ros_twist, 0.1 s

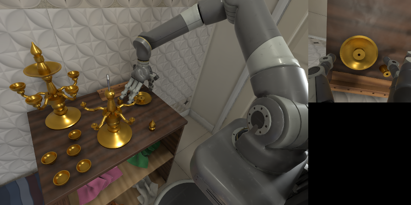R 641 3 58, 0 2 -100, -21 98 2, 133, tips 0 -79 177, 30 123 159, 0 77 178, -30 122 159. Base. Camera 57 399 571, 59 -50 -63, -59 -80 8

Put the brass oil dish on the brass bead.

twist: {linear: {x: 0.000, y: 0.000, z: -0.090}, angular: {x: 0.00, y: 0.00, z: 0.00}}
gripper: {position: 0.135}
thumb: {thumb_x: 0.000, thumb_y: 0.000, thumb_z: 0.000}
index: {index_x: 0.000, index_y: 0.000, index_z: 0.000}
middle: {middle_x: 0.000, middle_y: 0.000, middle_z: 0.000}
ring: {ring_x: 0.000, ring_y: 0.000, ring_z: 0.000}
cmd_vel: {linear: {x: 0.000, y: 0.000}, angular: {z: 0.00}}
